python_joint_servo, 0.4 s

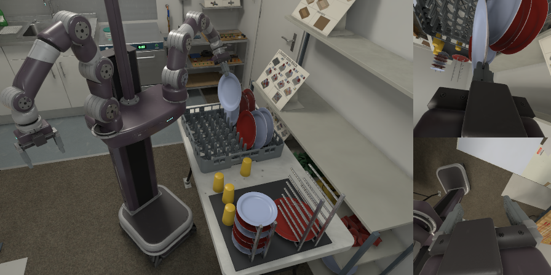R joints 75 -8 13 122 0 52 -75, 125 -445 440, 0 -1 -100, 0 -100 1, 94. L joints 108 21 40 69 -144 -75 -135, 60 587 365, 63 -10 -77, 15 99 0, 3. Torso joints 804. Base. Camera 955 -538 1083, -52 56 -65, 72 70 3
right.servo_j([1.318, -0.137, 0.232, 2.128, -0.002, 0.913, -1.317])
right.gripper.move(0.094)
left.servo_j([1.891, 0.362, 0.697, 1.203, -2.514, -1.302, -2.349])
left.gripper.move(0.003)
torso.move(0.804)
base.move(0.000, 0.000, 0.000)

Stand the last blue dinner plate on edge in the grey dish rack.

left.servo_j([1.921, 0.445, 0.741, 1.150, -2.569, -1.242, -2.631])
left.gripper.move(0.000)
